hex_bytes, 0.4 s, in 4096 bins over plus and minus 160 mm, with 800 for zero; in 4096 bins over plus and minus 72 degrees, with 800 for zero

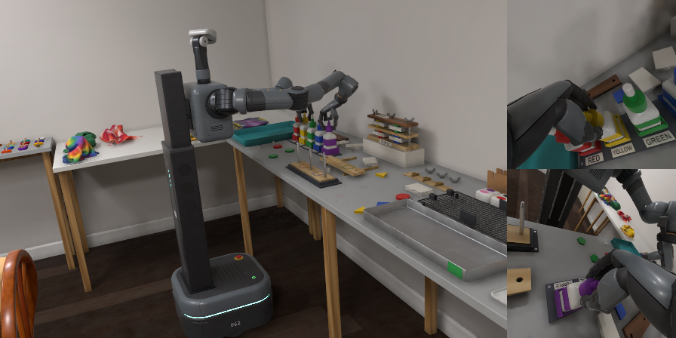R 315 531 2306, 0 100 0, -91 1 42, 31, tips 17 22 124, 26 70 125, 6 69 125, -13 40 66. L 224 532 2553, 0 100 0, -87 0 -49, 32, tips 17 -22 123, 26 -70 124, 6 -70 125, -13 -40 67. Base. Camera 669, -3 29 96, 100 10 0

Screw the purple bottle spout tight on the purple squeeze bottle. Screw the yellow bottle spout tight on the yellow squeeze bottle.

7FC7FA8088007FF838DB38168A77D08087CD7EA8007DA7DF8008007D8800800800801801839B658017E28037FC8078058008117F8800800800800800800
